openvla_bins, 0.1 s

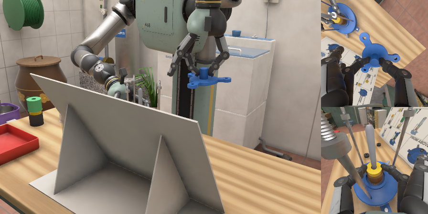R -65 25 929, 56 60 -57, -80 20 -57, 30, tips 0 -26 144, 23 97 134, 0 22 146, -23 99 132. L 108 -92 758, -1 93 36, 99 5 -9, 15, tips 0 18 144, 23 -77 145, 0 -15 146, -23 -81 144. Camera 438, 2 -94 -35

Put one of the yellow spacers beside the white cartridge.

128 118 124 128 128 128 31 128 128 128 128 127 129 128 128 128 128 127 129 128 128 128 128 128 128 1 128 128 128 128 128 128 128 128 128 128 128 128
